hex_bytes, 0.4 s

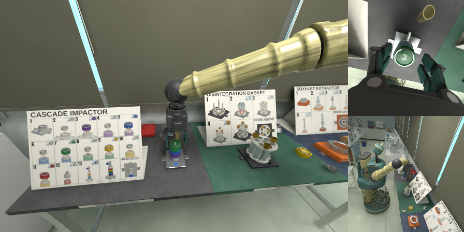R 9 360 389, 0 100 0, 100 0 9, 74. Base. Camera 472, 0 51 86, 100 0 0

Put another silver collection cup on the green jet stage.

636B88709800800800809800800800
